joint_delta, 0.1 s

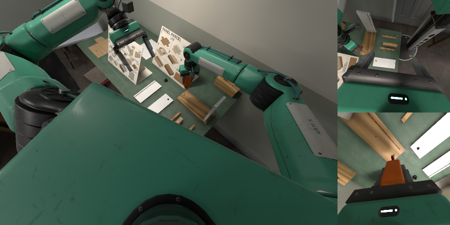R joints 76 -9 -96 58 80 -81 -150, 604 163 192, 0 -2 -100, -62 78 -1, 42. L joints 40 79 -29 121 126 -89 -67, 396 316 441, -20 -61 -77, -95 32 -1, 108. Torso joints 783. Base. Head 28 65. Camera 106 32 772, 37 20 -91, 48 -88 0

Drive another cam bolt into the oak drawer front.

R519512519531508479522490 L500504502505502503501500 B500500500 E501499
